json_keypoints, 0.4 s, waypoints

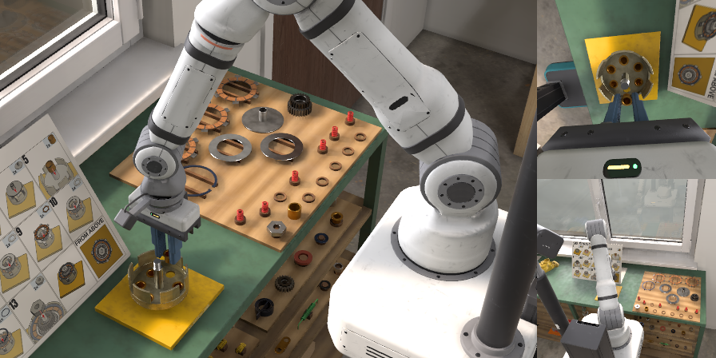R 471 181 94, 0 0 -100, 100 -1 0, 19. Base. Camera -191 1011 1192, 37 -65 -66, -86 -51 2
{"arm": {"points": [470.8, 181.4, 214.4, 451.1, 181.4, 94.5, 489.9, 181.2, 94.4]}, "base": [0.0, 0.0, 0.000]}

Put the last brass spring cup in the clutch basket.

{"arm": {"points": [470.4, 180.7, 193.0, 454.8, 180.6, 73.0, 485.5, 180.4, 73.0]}}
